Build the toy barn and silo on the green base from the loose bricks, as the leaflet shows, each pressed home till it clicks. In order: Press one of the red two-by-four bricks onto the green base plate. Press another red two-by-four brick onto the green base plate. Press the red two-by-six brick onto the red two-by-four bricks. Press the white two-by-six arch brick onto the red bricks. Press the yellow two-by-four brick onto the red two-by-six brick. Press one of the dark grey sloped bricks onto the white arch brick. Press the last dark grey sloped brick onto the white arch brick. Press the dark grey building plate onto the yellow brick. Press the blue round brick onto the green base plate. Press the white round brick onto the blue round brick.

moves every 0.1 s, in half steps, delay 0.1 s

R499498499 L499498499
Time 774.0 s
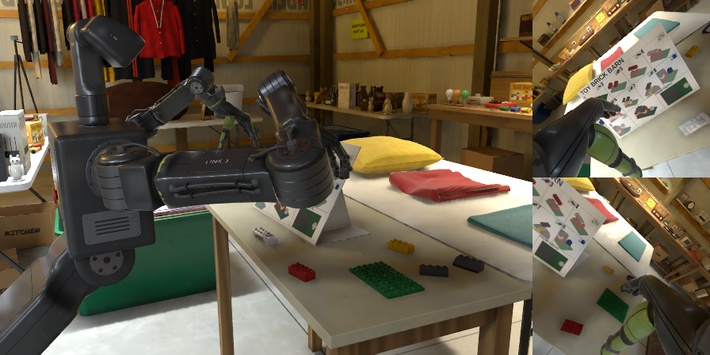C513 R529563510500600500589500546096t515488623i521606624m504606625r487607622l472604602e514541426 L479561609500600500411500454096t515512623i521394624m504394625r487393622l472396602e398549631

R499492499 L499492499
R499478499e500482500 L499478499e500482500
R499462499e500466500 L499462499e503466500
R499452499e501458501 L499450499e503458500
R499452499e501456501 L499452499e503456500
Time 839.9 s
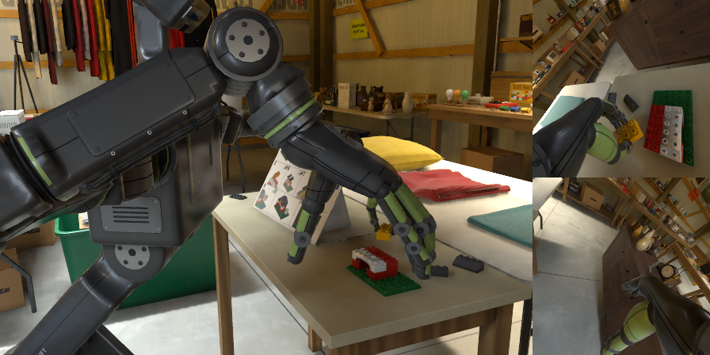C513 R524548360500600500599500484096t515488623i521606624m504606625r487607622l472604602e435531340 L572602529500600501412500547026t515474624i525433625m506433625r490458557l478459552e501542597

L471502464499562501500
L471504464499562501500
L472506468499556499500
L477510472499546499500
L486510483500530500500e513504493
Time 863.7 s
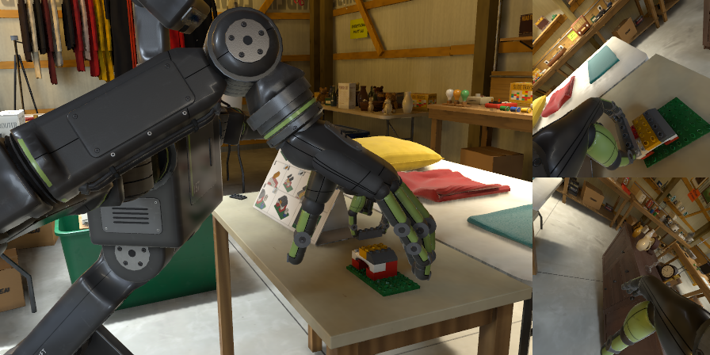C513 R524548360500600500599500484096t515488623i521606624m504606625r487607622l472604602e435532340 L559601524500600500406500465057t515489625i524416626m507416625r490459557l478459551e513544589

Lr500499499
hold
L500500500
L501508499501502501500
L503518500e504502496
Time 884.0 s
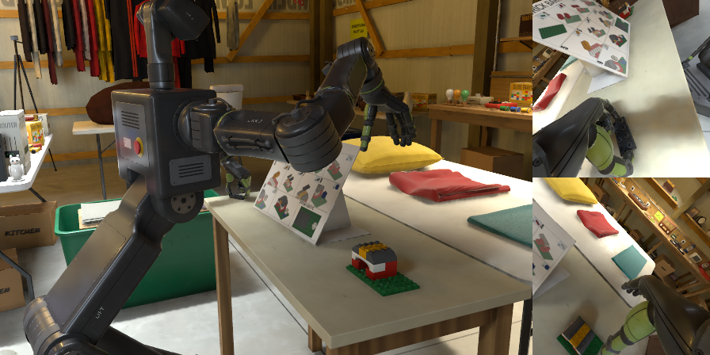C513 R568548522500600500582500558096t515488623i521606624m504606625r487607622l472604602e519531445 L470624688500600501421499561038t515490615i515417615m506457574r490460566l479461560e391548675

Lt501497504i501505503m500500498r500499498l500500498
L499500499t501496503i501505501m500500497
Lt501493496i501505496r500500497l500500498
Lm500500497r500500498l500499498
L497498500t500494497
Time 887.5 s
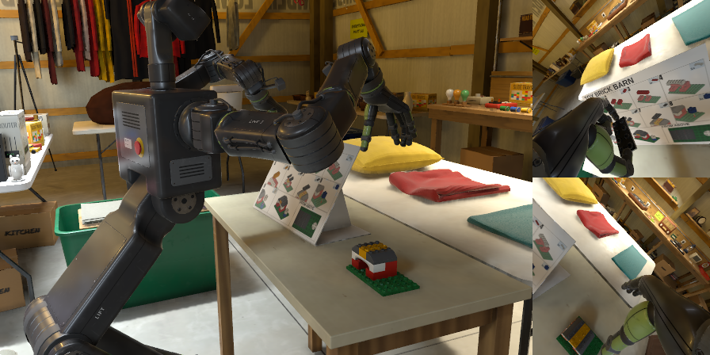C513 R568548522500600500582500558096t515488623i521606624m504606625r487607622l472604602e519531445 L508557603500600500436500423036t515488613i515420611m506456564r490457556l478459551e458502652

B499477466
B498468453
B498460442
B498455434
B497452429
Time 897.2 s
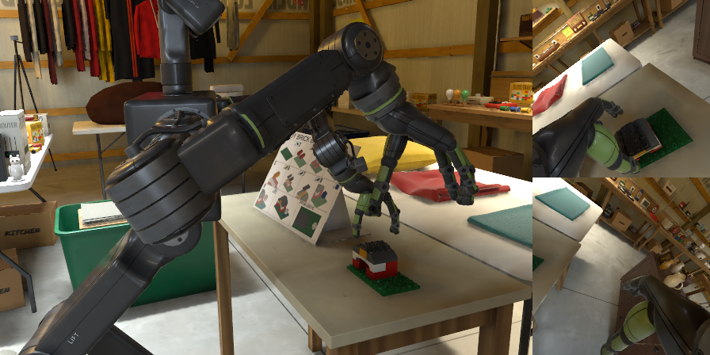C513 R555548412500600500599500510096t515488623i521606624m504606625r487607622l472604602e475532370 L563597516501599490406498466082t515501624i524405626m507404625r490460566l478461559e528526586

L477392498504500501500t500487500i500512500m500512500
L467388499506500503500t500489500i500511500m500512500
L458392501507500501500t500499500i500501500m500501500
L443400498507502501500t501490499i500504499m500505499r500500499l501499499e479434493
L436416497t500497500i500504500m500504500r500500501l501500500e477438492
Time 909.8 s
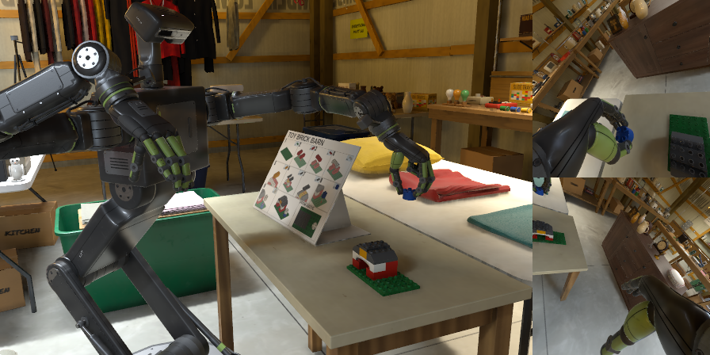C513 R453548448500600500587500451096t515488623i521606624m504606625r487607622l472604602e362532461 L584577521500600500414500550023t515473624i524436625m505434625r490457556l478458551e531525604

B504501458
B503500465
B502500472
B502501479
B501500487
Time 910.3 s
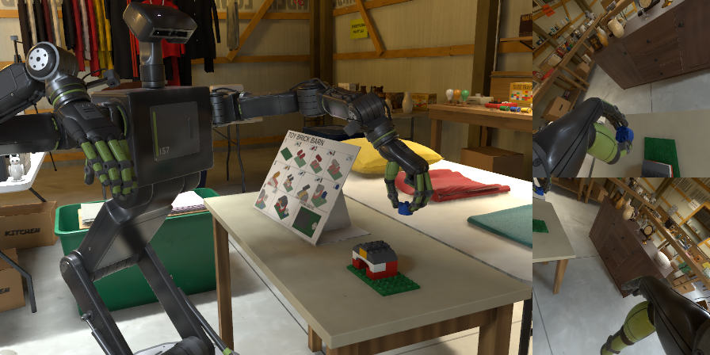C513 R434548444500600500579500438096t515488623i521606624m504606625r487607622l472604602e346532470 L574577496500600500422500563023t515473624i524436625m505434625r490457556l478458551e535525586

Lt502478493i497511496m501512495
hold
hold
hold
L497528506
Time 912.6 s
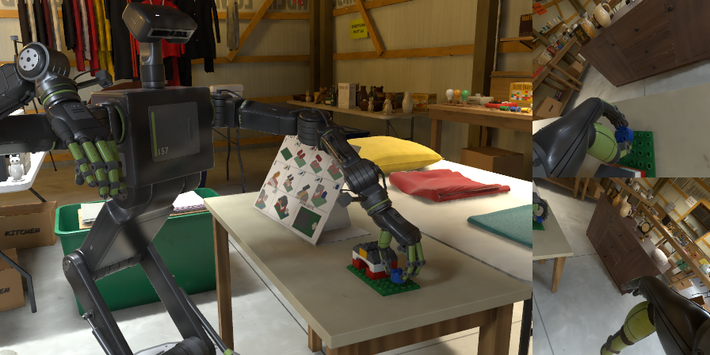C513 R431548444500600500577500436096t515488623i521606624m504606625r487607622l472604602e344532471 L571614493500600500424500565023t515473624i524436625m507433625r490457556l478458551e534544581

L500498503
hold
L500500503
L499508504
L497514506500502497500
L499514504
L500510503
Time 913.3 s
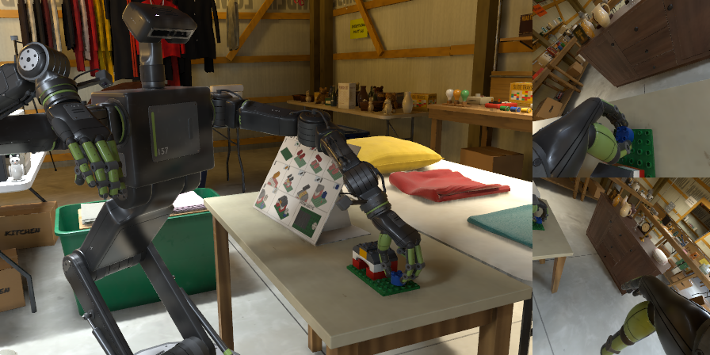C513 R431548444500600500577500436096t515488623i521606624m504606625r487607622l472604602e344532471 L571616494501600500425501566023t515473624i524436625m507433625r490457556l478458551e534545582

L500508503
L500506503t503478493i497511496
Lt503475491i497513495m499513494
Lt503471490i497514495m499515494
Lt504468487i498516494m499516493
hold
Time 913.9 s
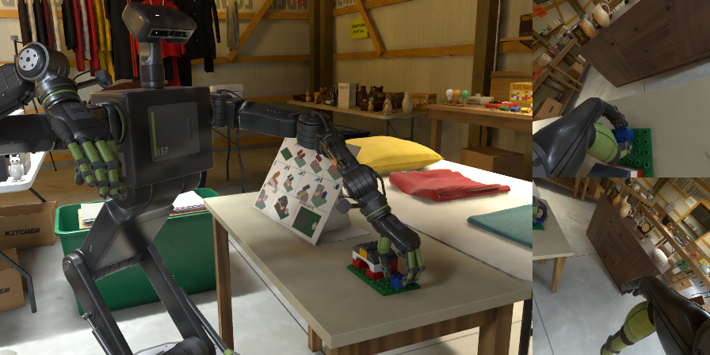C513 R431548444500600500577500436096t515488623i521606624m504606625r487607622l472604602e344532471 L571618493501600499425501566023t516473624i523437625m506434624r490457556l478458551e533547581

L500504503
L500510503t503469488
L500514503
L499520504
L499526504
L499524504
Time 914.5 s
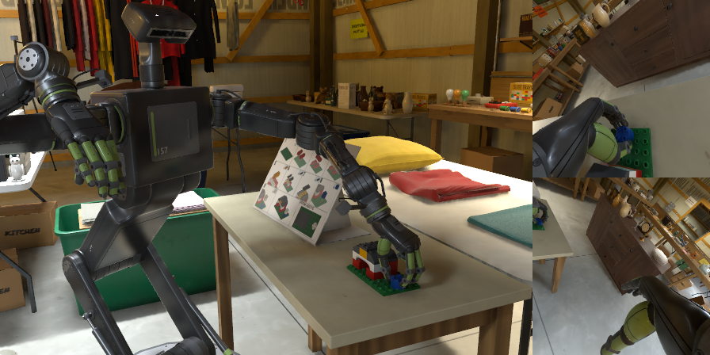C513 R430548444500600500577500436096t515488623i521606624m504606625r487607622l472604602e344532471 L571619493501600499425502566023t516473624i524437625m506434624r490457556l478458551e533547581

L499528504
hold
hold
L499512504t502475492i498510497m500511497
L499500504t501491498i499504499m500504499
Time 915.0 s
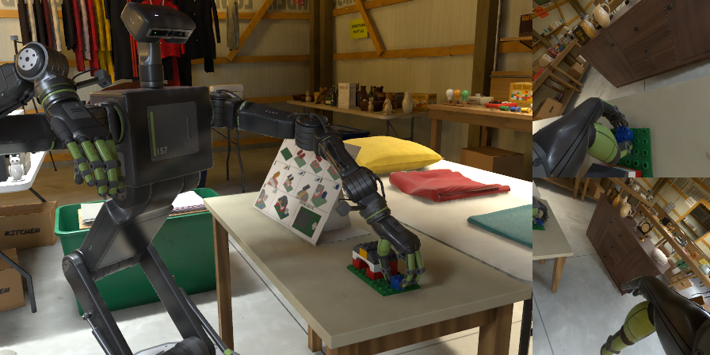C513 R430548444500600500577500436096t515488623i521606624m504606625r487607622l472604602e344532471 L571619493502600499424502565023t516474624i524438624m506435624r490457556l478458551e533548581

L499498504t500501500i500499500m500499500
L499498504t500503500i500497500m500497500
L499494504t500505500i500496500m500496500e500492500
L499488504t500509500i500489500m500489500r500502504l501502504e501488499
L500470503t500507500i499489500r500501504l500501503
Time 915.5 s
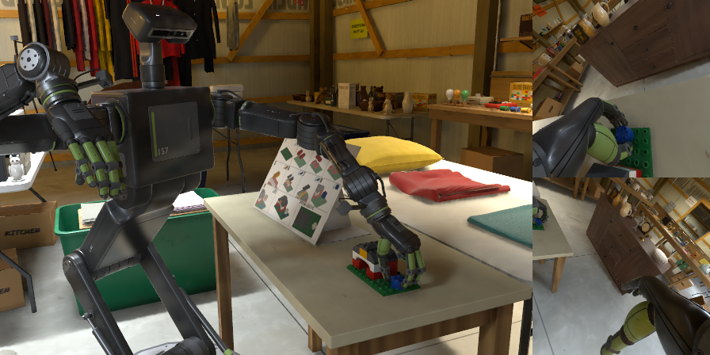C513 R431548443500600500577500436096t515488623i521606624m504606625r487607622l472604602e344532471 L571618494501600500425501566030t516477624i524434625m506431625r490457556l478458551e533547581

L500456503i499493500m500495500r500502507l501502505
L500438500t499500500l500501503
L497430503r500500503
L500422506499502501500m501501501r500500502l500500502
L505418515500504500500r500500502e513454521
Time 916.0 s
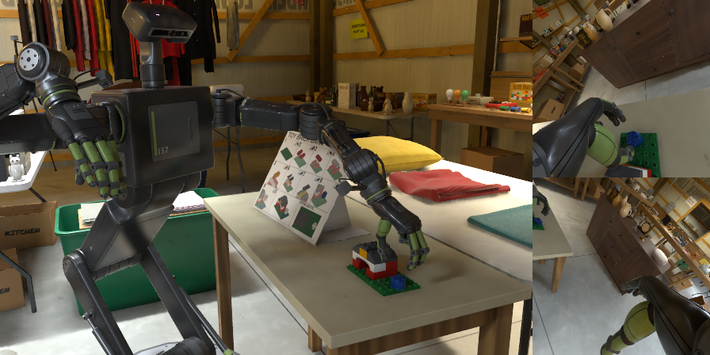C513 R431548444500600500577500436096t515488623i521606624m504606625r487607622l472604602e343531471 L571606494501600499424501566045t515483624i523424625m506423625r490459563l478461556e535540584

L511418538500510500500r500500502l501500502e519452541
L517420563501516501500r500500502e524460570
L523428589499522501500l500500502e527470596
L526442606500526500500l500500501e522478610
L525452615500530500500e515484611
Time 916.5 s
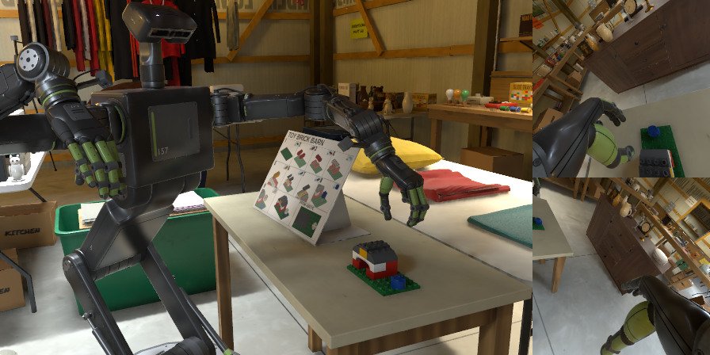C513 R431548443500600500577500436096t515488623i521606624m504606625r487607622l472604602e344532471 L575585506501600499433501574044t515483624i523424625m507424626r490459566l479461559e541529600

L522462618501532501500
L520470621501532501500
L515478623501532501500
L511484627500534503500
L508488627499534501500
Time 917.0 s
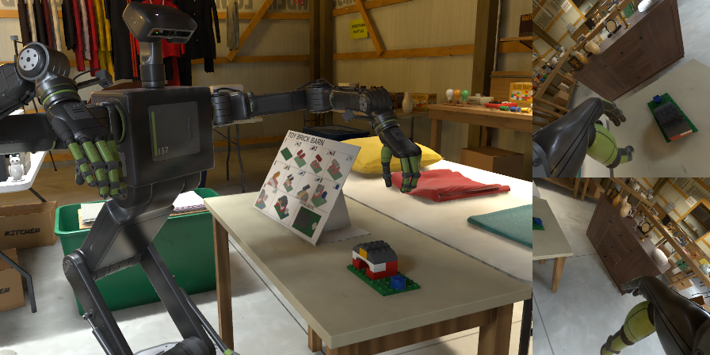C513 R431548444500600500577500436096t515488623i521606624m504606625r487607622l472604602e343532472 L580575538501600500456501590044t515483624i523424625m507424626r490459566l478461559e542528631

L504492629500534500500
L501498626501534501500
L496502626501534501500
L491506627501534501500
L487508626500534500500
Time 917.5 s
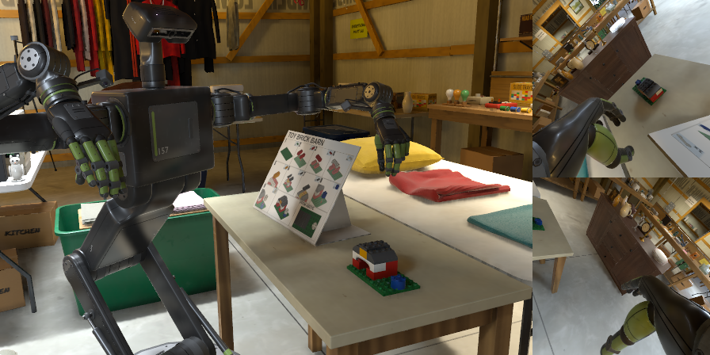C513 R431548444500600500577500436096t515488623i521606624m504606625r487607622l472604602e344532471 L581574572500600499486501599044t515483624i523424625m507424626r490459566l478461559e534532655

L484514623500532500500
L479520624501532501500
L476524621501532501500
L473530618501532501500
L470536615503532500500
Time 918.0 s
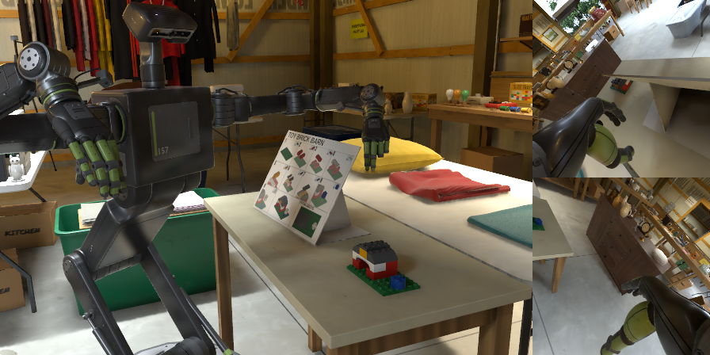C513 R431548444500600500577500436096t515488623i521606624m504606625r487607622l472604602e344532471 L576578605501600499517501599044t515483624i523424625m507424626r490459566l478461559e522534671

L466544614503532500500
L463550608501530501500
L464560601501526501500e469504526
Re500500500 L465570588501524501500e476506519
L472578570501520501500
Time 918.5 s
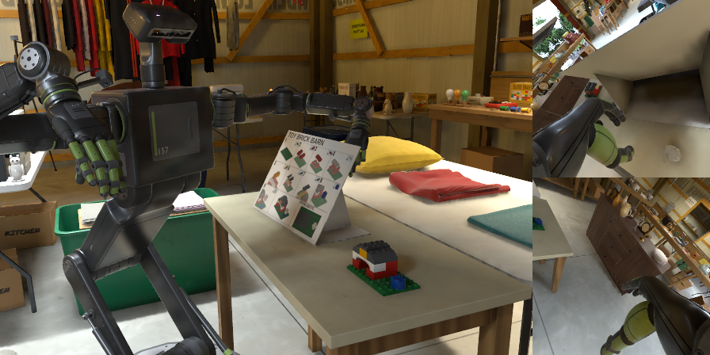C513 R431548444500600500577500436096t515488623i521606624m504606625r487607622l472604602e344532471 L567591635500600499544500590044t515483624i523424625m507424626r490459566l478461559e512534680

L478582551500514500500
L485574530503508500500
L495554511501504499500
L500528503
L500508500
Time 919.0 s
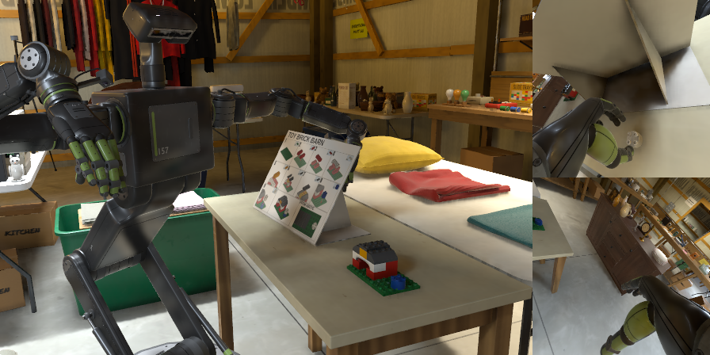C513 R431548444500600500577500436096t515488623i521606624m504606625r487607622l472604602e344531471 L561611648500600500554500584044t515483624i523424625m507424626r490459566l478461559e512535681

hold
hold
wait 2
L500498497
L500498494
hold
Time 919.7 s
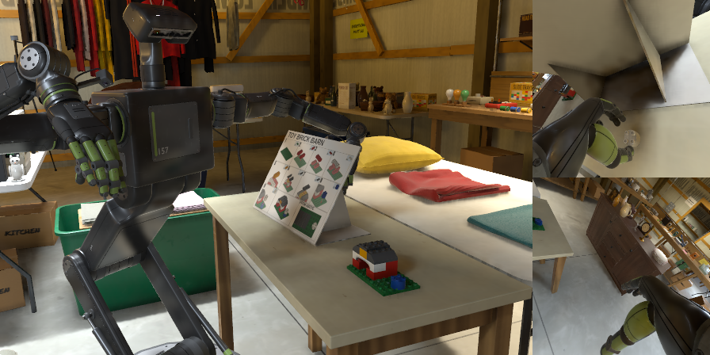C513 R431548444500600500577500436096t515488623i521606624m504606625r487607622l472604602e344532471 L561612648500600500554500584044t515483624i523424625m507424626r490459566l478461559e512535681

hold
hold
L503506500501502501500
L504514501
L503524500
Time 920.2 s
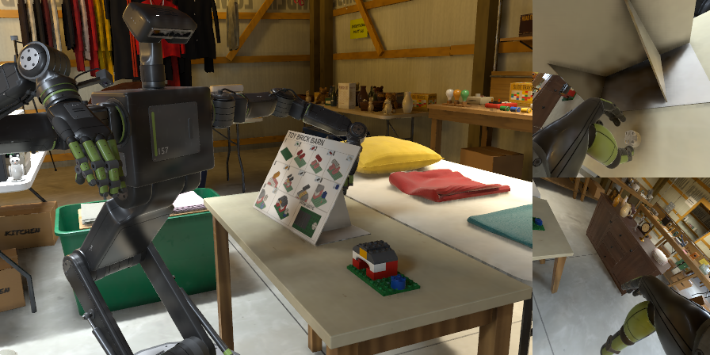C513 R431548444500600500577500436096t515488623i521606624m504606625r487607622l472604602e344531471 L562612648500600500555500584044t515483624i523424625m507424626r490459566l478461559e513535680

L500530500
L499528499
L500520500
hold
hold
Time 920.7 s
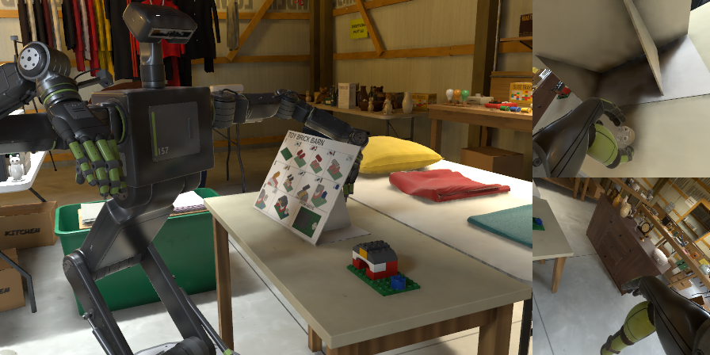C513 R431548444500600500577500436096t515488623i521606624m504606625r487607622l472604602e344532471 L562619648500600500555500584044t515483624i523424625m507424626r490459566l478461559e516536677

L499498499
hold
Lt500495501i500504501m500505500
L500502500
Lt500495500i500504500m500506500
L499502499t500494500i500506500m500506500
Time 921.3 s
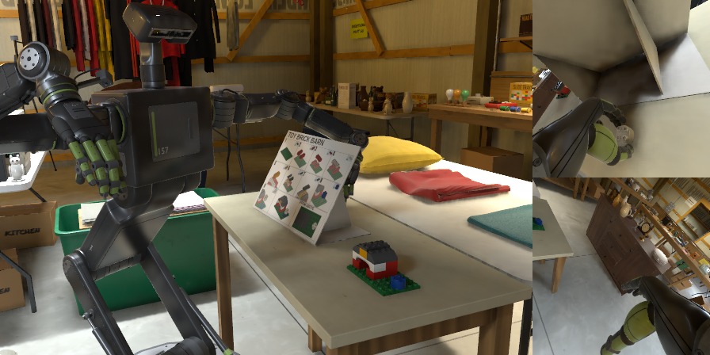C513 R431548444500600500577500436096t515488623i521606624m504606625r487607622l472604602e344532471 L562620648500600500555500583036t515479625i523427626m507428626r490459566l478461559e516536677

Lt500494500i500506500m500506500
Lt500495500i500505500m500506500
Lt500500499i500506500m500501500
Lt500500499i500506500
L501496499t501491498i500503499m499505498
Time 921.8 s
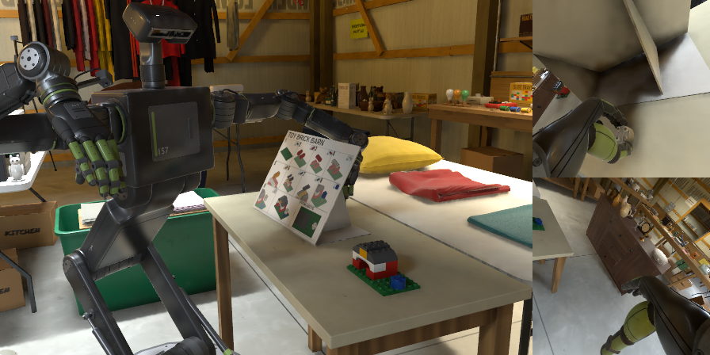C513 R431548444500600500577500436096t515488623i521606624m504606625r487607622l472604602e344532471 L562620648500600500555500583028t515476625i524434626m507433626r490459566l478461559e516536677

L500478500t502477494i499507497m499511496r500500497l500500498
L500454500t503471491i498510496m499513495l501500497
L501432496r500500497
L504420490500498500500t502475492i498512496r500500497l501499498
L511412474500492500500t502474491m500514494r500500497l501500498
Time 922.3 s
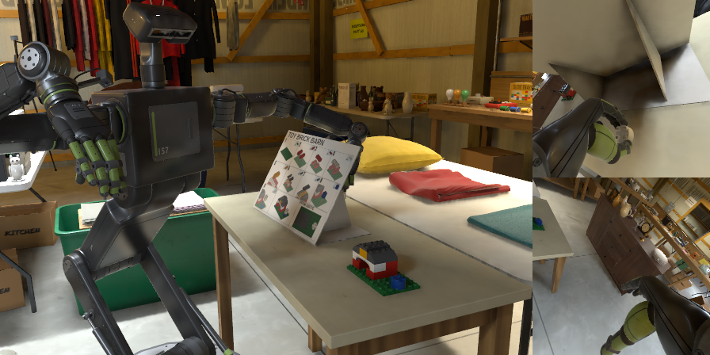C513 R431548444500600500577500436096t515488623i521606624m504606625r487607622l472604602e344532471 L562609647500600500555500584024t515473624i523435625m506434626r490459563l479461557e513535680

L517410456499488501500t502475492m500513495r500500497l500500498
L525416433499482501500r500500497l500500498
L534422413501476501500l500500498
L536432399501474501500r500499497l500499498
L536442393500472500500l500499498
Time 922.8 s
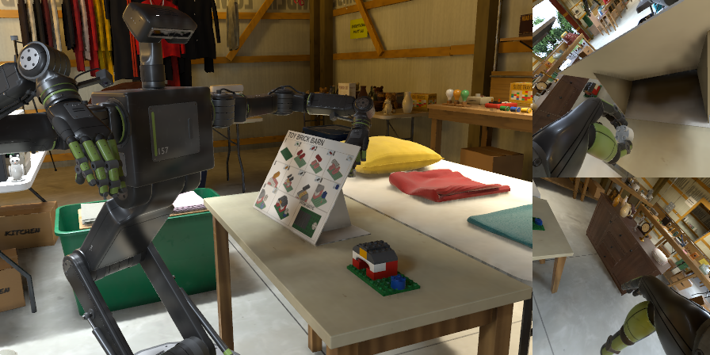C513 R431548444500600500577500436096t515488623i521606624m504606625r487607622l472604602e344532471 L569587630500600500540500592024t515473624i523435625m506434625r490460559l479460553e514534679

L534452389500470500500t502473491m500514494
L531458383500468500500t502470489i498514495m499515493r499499499l500499499
Re501500501 L527466379500466500500t502473491i499512496m499514494r499499499l500499499e539490457
L523472378499466499500t502470489i498514496m499515494
L520476378499466499500t503467487i498515495m500516493r500499499
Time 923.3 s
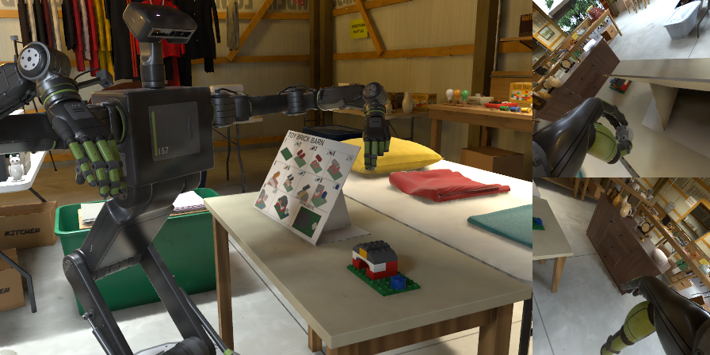C513 R431548444500600500577500436096t515488623i521606624m504606625r487607622l472604602e344532471 L578576599499600501512499599024t515473624i524435625m505434625r490458557l478458551e525533668

L516484377500466500500t503465487i498516495m500517493
L512488375499466499500
L507492374499466499500t503466486
L504498374499466499500i497516494e535484423
L499502374500466500500e529480420
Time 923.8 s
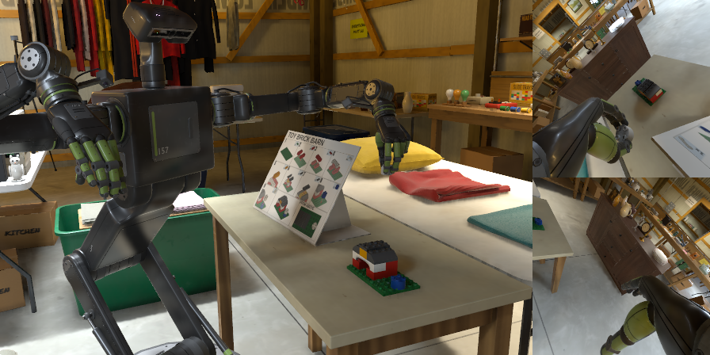C513 R431548444500600500577500436096t515488623i521606624m504606625r487607622l472604602e344532471 L581572564499600500481500598023t515473624i525435625m506434626r490457556l478458551e535531651

L493506374500464500500
L490512377499466499500
L488518377500466497500
L483524379501466499500
L479530383500466500500e502494385
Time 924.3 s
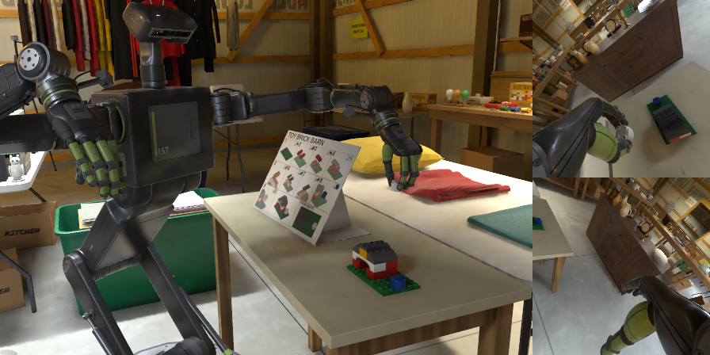C513 R431548444500600500577500436096t515488623i521606624m504606625r487607622l472604602e344532471 L579575530499600500451499587023t515472624i524435625m506434626r490457556l478458551e542527626

L475540385499468499500e493500383
L474548392500470497500e483508384
L472560399501472499500
L479572421499476499500
L483584445499482499500
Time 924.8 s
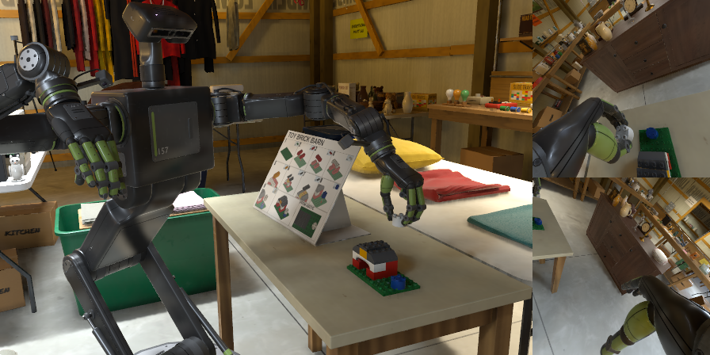C513 R431548443500600500577500436096t515488623i521606624m504606625r487607622l472604602e343532471 L572588499499600500429499570023t515472624i524435625m506434626r490457556l478458551e539529594

L492586473
L500578494
L502564504e493530487
L499546504t501474491i497513496m500515494r500499499
L500524503t501476492i497512496m500514494
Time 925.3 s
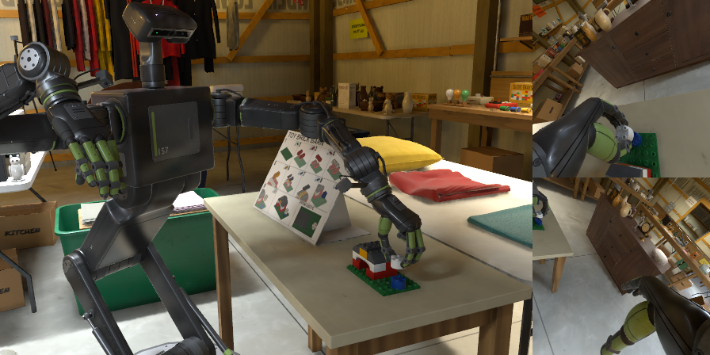C513 R431548444500600500577500436096t515488623i521606624m504606625r487607622l472604602e344532471 L571608493500600500425500566023t515472624i524435625m506434626r490457556l478458551e535540583

Li498512496
hold
hold
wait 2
L499498507
hold
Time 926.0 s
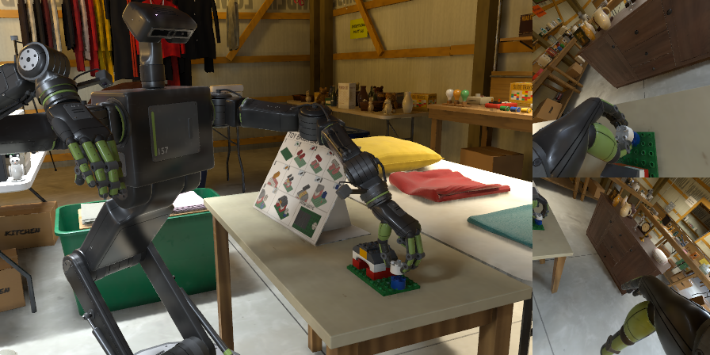C513 R431548444500600500577500436096t515488623i521606624m504606625r487607622l472604602e343531471 L571610493500600500425500566024t515473624i524435625m506434625r490457555l478458551e534541582

hold
L500496503500498500500
hold
hold
L501504501
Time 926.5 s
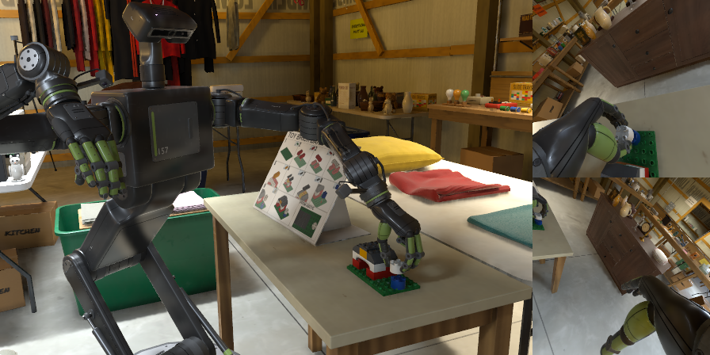C513 R431548444500600500577500436096t515488623i521606624m504606625r487607622l472604602e344531471 L571610494500600500424500565024t515473624i524435625m506434625r490457555l478458551e535541583

L503512503
L503514503
L501512501
L499508501
L497506503
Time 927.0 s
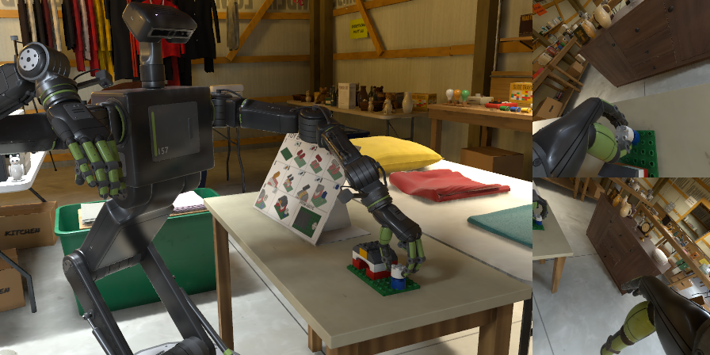C513 R431548444500600500577500436096t515488623i521606624m504606625r487607622l472604602e344531471 L571613494500600500424500565024t515473624i524435625m506434625r490457555l478458551e534543582

hold
L500502503t502474491i498513496
Lt503470489i497514495m499516493
Lt503467488i497516495m499517493
Lt504466486i497517494m499518492
L500506503
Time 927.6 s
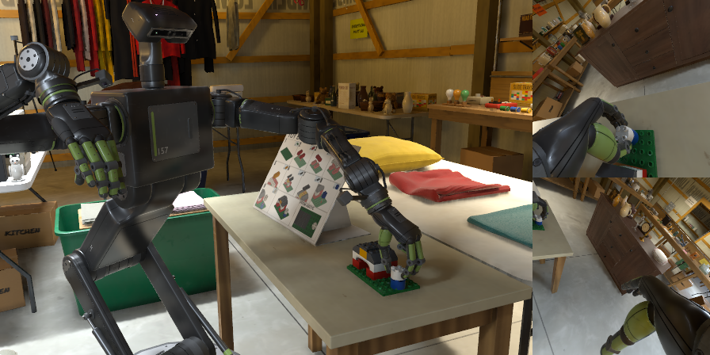C513 R431548444500600500577500436096t515488623i521606624m504606625r487607622l472604602e344531471 L571613494500600500424500565024t515473624i523435625m506434625r490457555l478458551e534544582

L500514503
L502518504
L500524506
L502524504
L500526506
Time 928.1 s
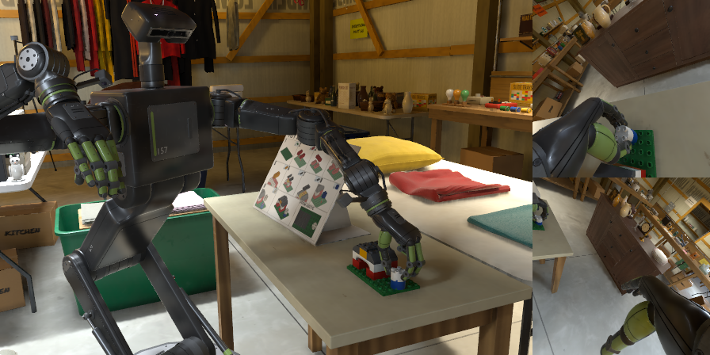C513 R430548444500600500577500436096t515488623i521606624m504606625r487607622l472604602e344531471 L571615494500600499424501565023t514473624i523436625m506435625r490457555l478458551e534545581

L500526506t504465486i499515495m500516494
hold
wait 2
L500512503t502478493i498509497m500510496
L500500503t500496500i500502500m500502500
L500498503t500502500i500499500m500499500
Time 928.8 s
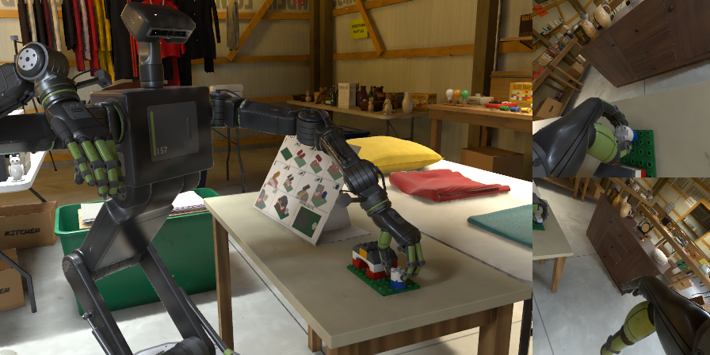C513 R430548444500600500577500436096t515488623i521606624m504606625r487607622l472604602e344531471 L571615494500600499424501565023t515473624i524436625m506434625r490457555l478458551e534545581

L499498504t500504500i500497500m500497500
L499494504t500507499i500492500m500492500r500501501l500501501
L499490504t500507500i500490500m500490500r500501502
L500482503t500504500i499493500m500494500r500502506l501502505
L500474503t500501500m500499500r500501504l501501504
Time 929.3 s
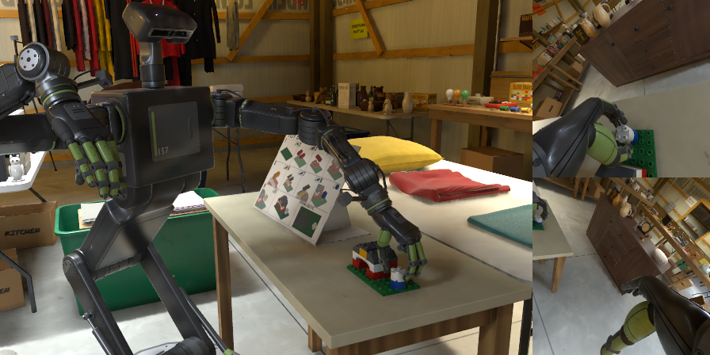C513 R431548443500600500577500436096t515488623i521606624m504606625r487607622l472604602e344532471 L571614494500600500424500565039t515481624i525428625m506426625r490458556l478459551e534544582

L499462501r500502506l501502504e504474498
L499452501t500499500r500501505l500501504
L500448503l500500504
L499448501
L493442490r500500501
